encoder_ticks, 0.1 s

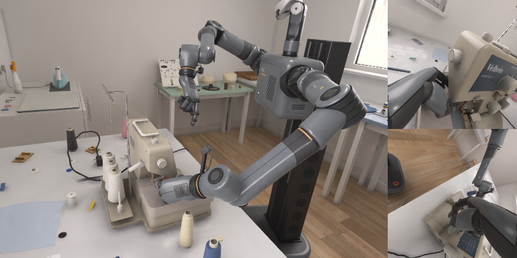R joints 114 33 -92 96 116 -49 -44, 516 145 1000, 41 -12 -91, -42 86 -30, 0, tips 35 77 95, 30 110 121, 6 40 65, -13 38 60. L joints 40 91 -82 85 21 34 136, 579 405 860, 14 -86 -49, -95 -26 19, 7, tips 16 -30 123, 25 -63 125, 6 -45 65, -14 -42 57. Torso joints 596. Base. Camera 605 1051 1312, -14 -91 -38, -99 12 6
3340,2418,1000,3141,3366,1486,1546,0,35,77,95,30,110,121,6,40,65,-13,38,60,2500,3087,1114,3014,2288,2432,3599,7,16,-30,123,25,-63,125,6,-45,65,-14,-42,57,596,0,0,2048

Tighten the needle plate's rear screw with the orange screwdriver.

3340,2419,1000,3142,3366,1487,1546,0,35,77,94,29,110,120,6,40,65,-13,38,60,2503,3089,1112,3017,2283,2427,3604,0,18,-34,122,25,-58,123,6,-45,66,-14,-41,59,596,0,0,2048
